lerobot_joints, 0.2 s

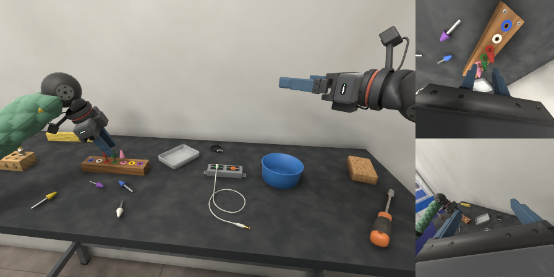R joints 56 48 -26 136 -121 55 35, 656 -128 1165, 69 72 -7, 71 -70 -9, 110. L joints 53 62 -31 114 -93 96 -32, 719 389 933, 25 -30 -92, 94 30 16, 34. Torso joints 480. Camera 151 13 1270, 89 11 -45, 12 -99 0
{"right_j1.pos": 55.8, "right_j2.pos": 48.1, "right_j3.pos": -25.6, "right_j4.pos": 136.0, "right_j5.pos": -121.1, "right_j6.pos": 54.6, "right_j7.pos": 35.3, "right_grip.pos": 100, "left_j1.pos": 52.8, "left_j2.pos": 62.1, "left_j3.pos": -31.1, "left_j4.pos": 113.7, "left_j5.pos": -93.2, "left_j6.pos": 96.2, "left_j7.pos": -31.6, "left_grip.pos": 31, "t1.pos": 480.4}

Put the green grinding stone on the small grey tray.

{"right_j1.pos": 55.8, "right_j2.pos": 48.1, "right_j3.pos": -25.5, "right_j4.pos": 136.0, "right_j5.pos": -121.1, "right_j6.pos": 54.6, "right_j7.pos": 35.3, "right_grip.pos": 100, "left_j1.pos": 51.3, "left_j2.pos": 62.1, "left_j3.pos": -31.6, "left_j4.pos": 114.0, "left_j5.pos": -94.3, "left_j6.pos": 94.7, "left_j7.pos": -31.8, "left_grip.pos": 31, "t1.pos": 480.5}
